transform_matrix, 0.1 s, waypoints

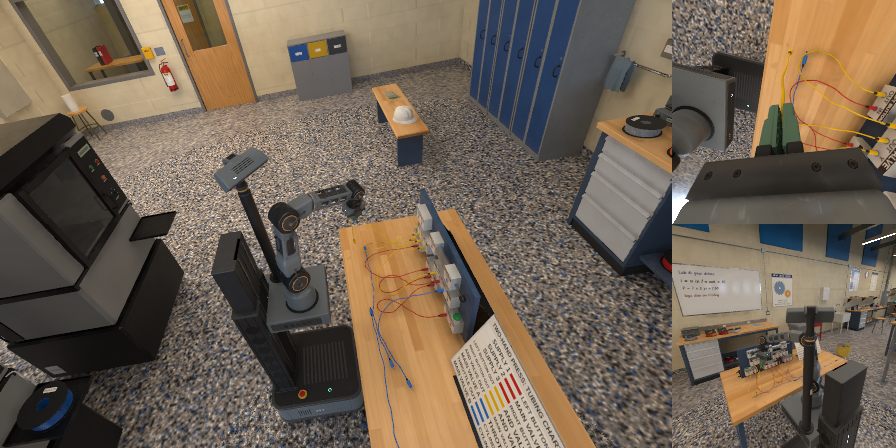R 365 237 311, -10 24 -96, 91 40 1, 3. Base. Camera 323 -980 1327, -3 76 -65, 98 -9 -15
matrix: -0.391 0.915 -0.101 0.365 0.882 0.404 0.242 0.237 0.263 0.005 -0.965 0.311; gripper: 0.003
base: 0.000 0.000 0.000

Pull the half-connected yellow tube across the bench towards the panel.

matrix: -0.277 0.958 -0.072 0.367 0.923 0.286 0.259 0.253 0.268 0.006 -0.963 0.311; gripper: 0.000
base: 0.000 0.000 -0.001
